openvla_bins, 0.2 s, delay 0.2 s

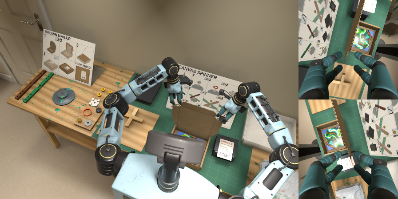R 368 76 1202, -24 53 81, 62 -56 55, 28, tips 19 -22 131, 19 22 131, -19 22 131, -19 -22 131. L 147 1 1262, 23 69 69, -15 72 -67, 28, tips 19 22 131, 19 -22 131, -19 -22 131, -19 21 131. Base. Camera 1270, 0 -63 -78

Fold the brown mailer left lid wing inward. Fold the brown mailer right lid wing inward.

125 136 139 128 128 128 64 128 128 128 128 128 128 128 128 128 128 128 128 131 138 137 128 128 128 64 128 128 128 128 128 128 128 128 128 128 128 128 128 128 128
